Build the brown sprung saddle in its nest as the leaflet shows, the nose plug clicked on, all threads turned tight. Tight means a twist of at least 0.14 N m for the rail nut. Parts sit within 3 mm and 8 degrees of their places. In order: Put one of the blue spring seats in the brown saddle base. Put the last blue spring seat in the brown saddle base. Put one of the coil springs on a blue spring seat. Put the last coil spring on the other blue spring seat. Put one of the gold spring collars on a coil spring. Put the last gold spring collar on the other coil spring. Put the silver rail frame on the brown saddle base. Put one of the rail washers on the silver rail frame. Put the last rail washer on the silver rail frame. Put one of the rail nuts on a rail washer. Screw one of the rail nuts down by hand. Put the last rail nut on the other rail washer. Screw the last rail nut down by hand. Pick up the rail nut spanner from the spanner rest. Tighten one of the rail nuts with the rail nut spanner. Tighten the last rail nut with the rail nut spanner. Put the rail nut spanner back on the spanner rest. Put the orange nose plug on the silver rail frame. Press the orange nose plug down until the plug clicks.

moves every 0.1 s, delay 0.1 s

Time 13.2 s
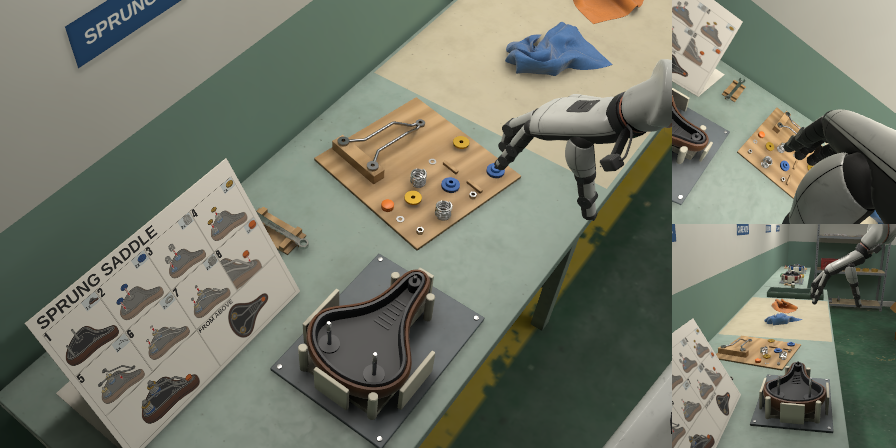C551 R587742471500600501428500570136t521485675i530648677m506649678r482650673l460647646e652645360

hold
B505501500
B518502500
B534503500
B546504500
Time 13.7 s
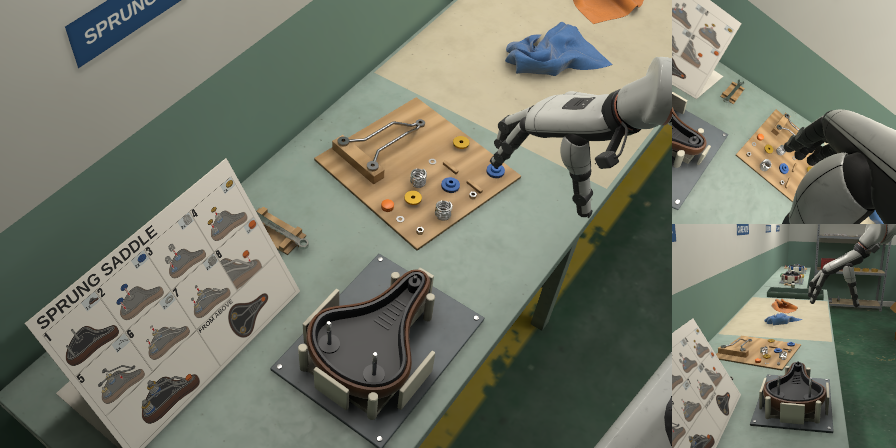C551 R582741475500600501429499570136t521484675i530648677m506649678r482650673l460647646e646645364

R498501502 B549505500
B543505500
B531504500
B515502500
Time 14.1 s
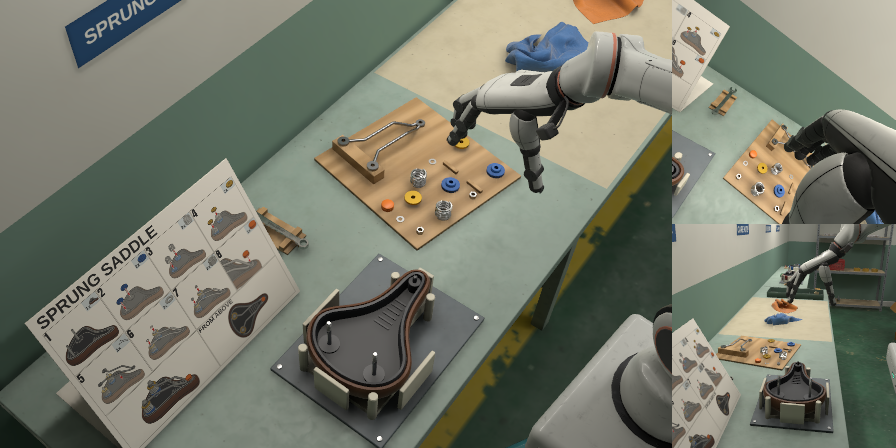C551 R567742486500600501428500570136t521484675i530648677m506649678r482650673l460647646e634645374

hold
hold
hold
hold
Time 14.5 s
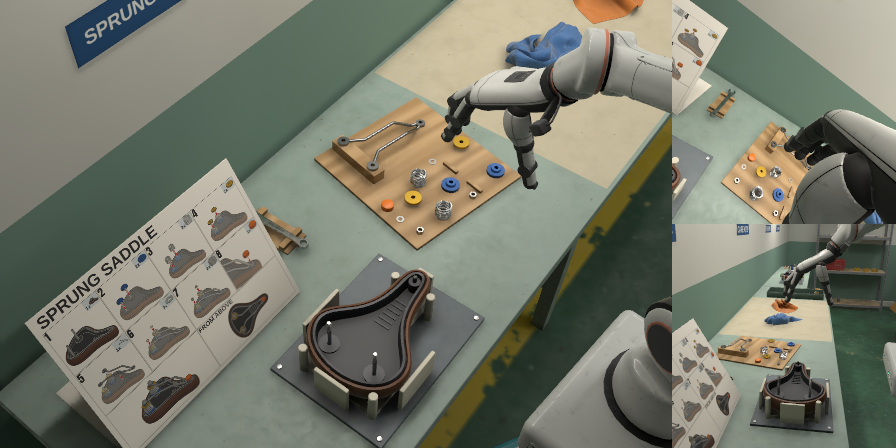C551 R566742487500600501428499570136t521484675i530648677m506649678r482650673l460647646e631645376

hold
hold
hold
R500501500
R500504500e500505500
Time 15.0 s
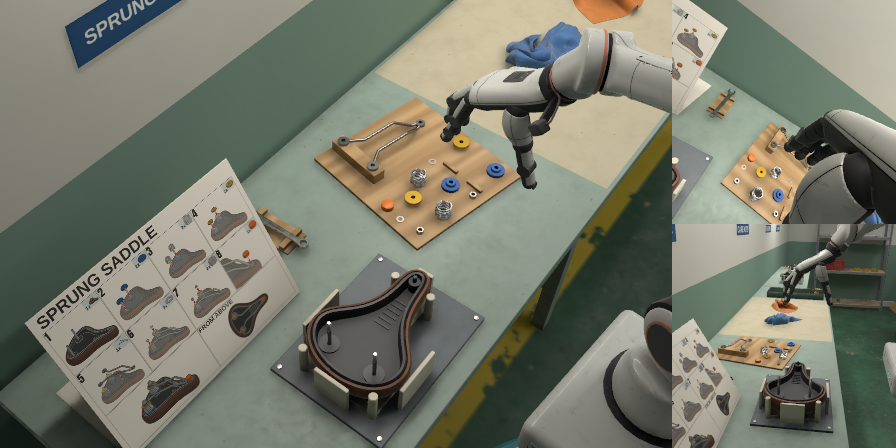C551 R566742487500600501428500570136t521484675i530648677m506649678r482650673l460647646e631645377

R501510500e500511500
R501516500e500517499
R500521500e500520500
R500526500e499521501
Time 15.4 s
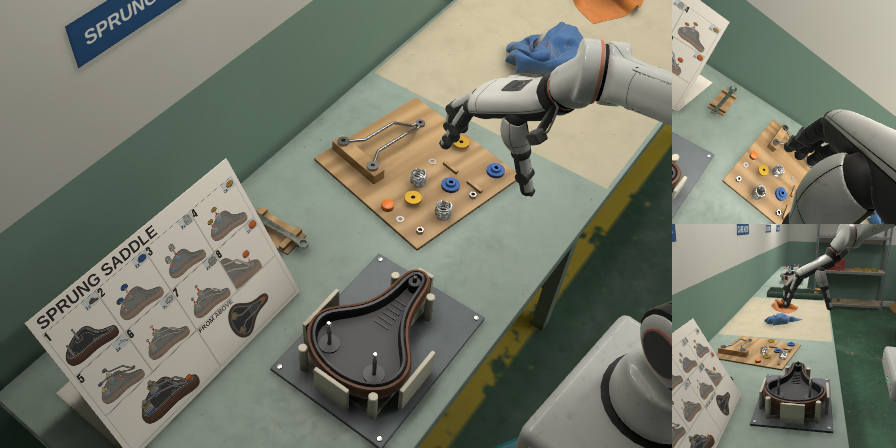C551 R566749487500600501428500570136t521484675i530648677m506649678r482650673l460647646e631652377

R500525500e500521501
R501523500e500521500
R501520500e500521500
R500520500e500521500
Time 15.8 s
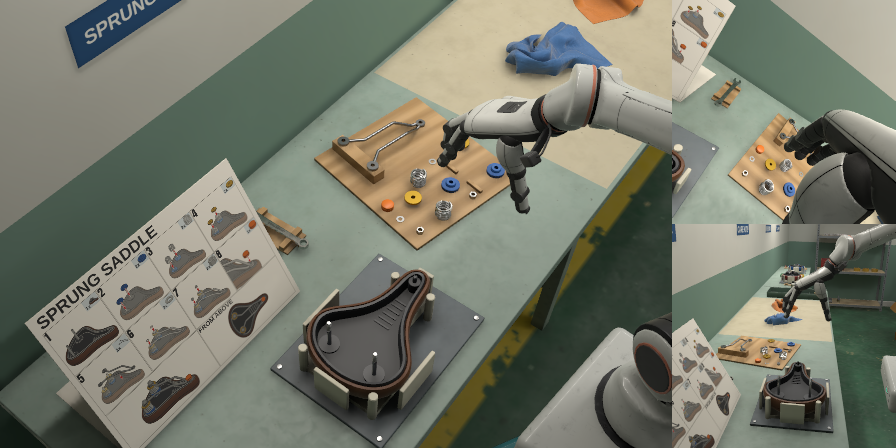C551 R566760487500600501428500570136t521484675i530648677m506649678r482650673l460647646e631661377

R500520500e500521500
R500518500e500520499
R500518500e500520499
R500519500e500520500
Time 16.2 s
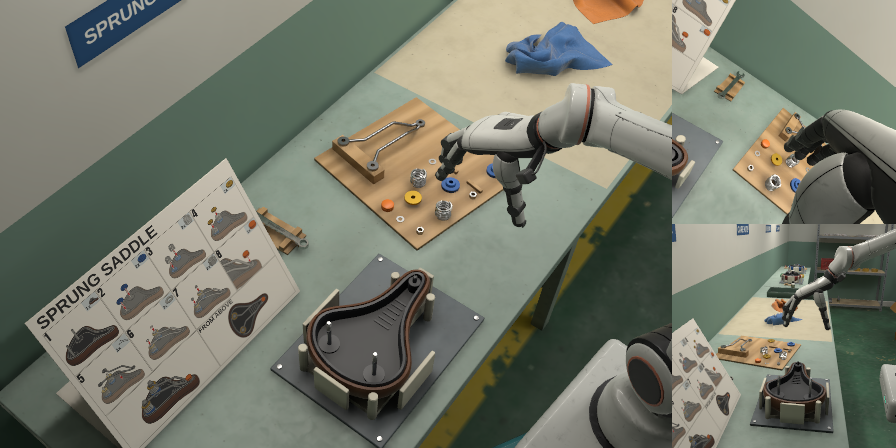C551 R566768487500600501428500570136t521484675i530648677m506649678r482650673l460647646e631670377

R501521500e500520500
R501519500e500520500
R500519500e500520500
R500519500e500520500
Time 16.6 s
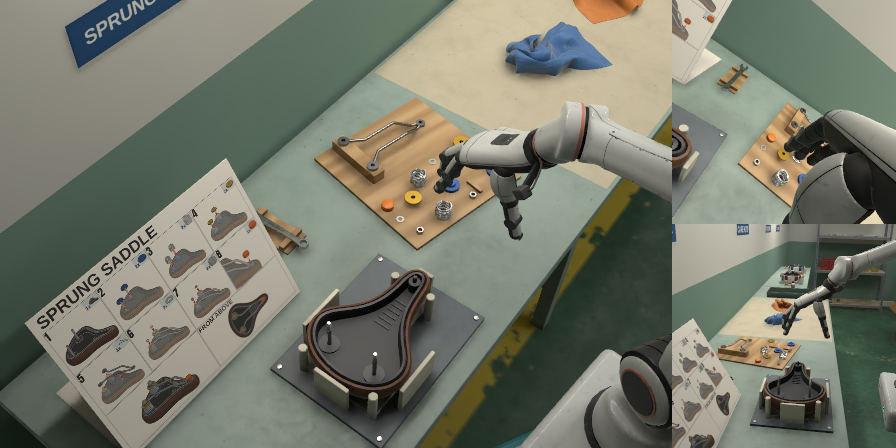C551 R566776487500600501428500570136t521484675i530648677m506649678r482650673l460647646e631676377

R500519500e500520499
R501515500e501521498
R501509500e501516498
hold
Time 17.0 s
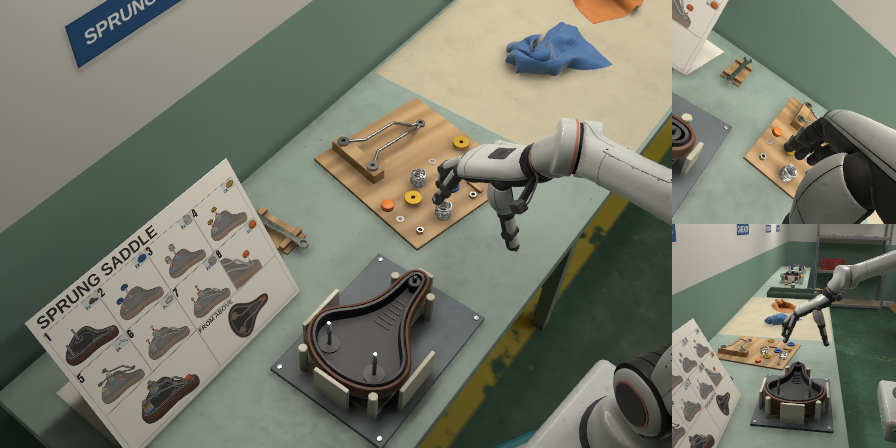C551 R566784487500600501428500570136t521484675i530648677m506649678r482650673l460647646e631687377

hold
hold
hold
hold
hold
